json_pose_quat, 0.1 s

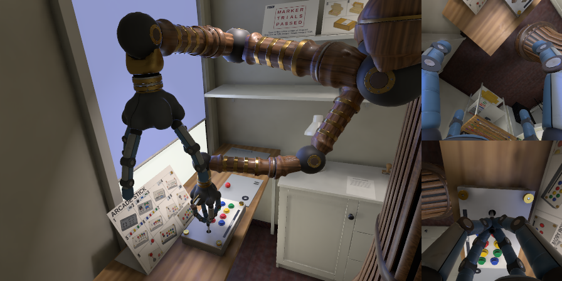R 635 138 980, 1 0 -100, 76 -65 1, 9, tips 0 -12 179, 14 0 179, 0 16 179, -15 0 179. L 526 488 1449, 0 0 -100, 0 -100 0, 195, tips 0 110 179, 110 0 179, 0 -110 179, -110 0 179. Base. Camera 173 873 1722, 45 -80 -39, -88 -46 -7
{"right": {"position": [0.635, 0.138, 0.980], "rotation": [0.003, 0.908, 0.420, 0.002], "gripper": 0.009, "thumb": [0.000, -0.012, 0.179], "index": [0.014, 0.000, 0.179], "middle": [0.000, 0.016, 0.179], "ring": [-0.015, 0.000, 0.179]}, "left": {"position": [0.526, 0.488, 1.449], "rotation": [0.000, -1.000, 0.000, 0.001], "gripper": 0.195, "thumb": [0.000, 0.110, 0.179], "index": [0.110, 0.000, 0.179], "middle": [0.000, -0.110, 0.179], "ring": [-0.110, 0.000, 0.179]}, "base": [0.000, 0.000, 0.000]}

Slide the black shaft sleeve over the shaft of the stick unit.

{"right": {"position": [0.637, 0.136, 0.980], "rotation": [-0.011, 0.908, 0.420, -0.005], "gripper": 0.000, "thumb": [0.000, -0.003, 0.174], "index": [0.002, 0.000, 0.172], "middle": [0.000, 0.003, 0.172], "ring": [-0.003, 0.000, 0.172]}, "left": {"rotation": [0.001, -1.000, 0.000, 0.000]}}
